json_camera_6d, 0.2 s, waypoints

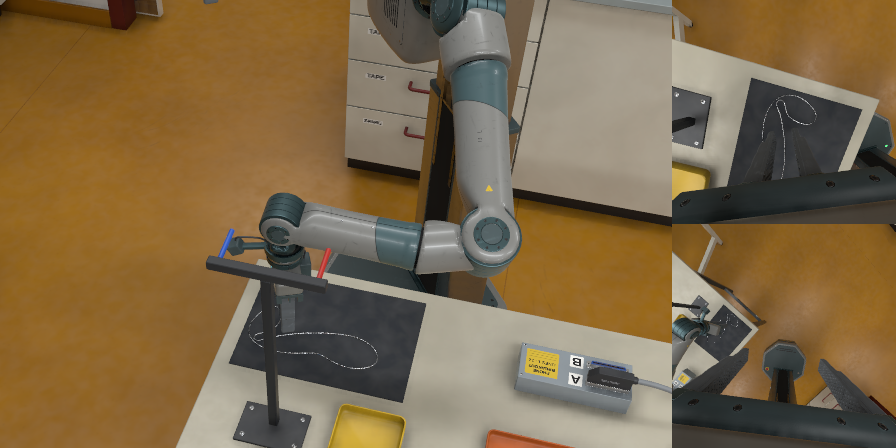R -236 -431 1525, -2 71 71, -34 -67 66, 128. L -93 175 1641, -2 71 71, -17 -70 70, 29. Camera 1337, 2 -71 -71
{"right": {"position": [-0.236, -0.431, 1.525], "rotation": [-0.939, 0.230, -0.256, -0.343, -0.668, 0.660], "gripper": 0.128}, "left": {"position": [-0.093, 0.175, 1.641], "rotation": [-0.986, 0.103, -0.134, -0.168, -0.698, 0.696], "gripper": 0.029}}

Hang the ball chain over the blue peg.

{"right": {"position": [-0.236, -0.431, 1.525], "rotation": [-0.939, 0.229, -0.256, -0.343, -0.667, 0.661], "gripper": 0.128}, "left": {"position": [-0.093, 0.189, 1.652], "rotation": [-0.986, 0.103, -0.134, -0.168, -0.698, 0.696], "gripper": 0.021}}
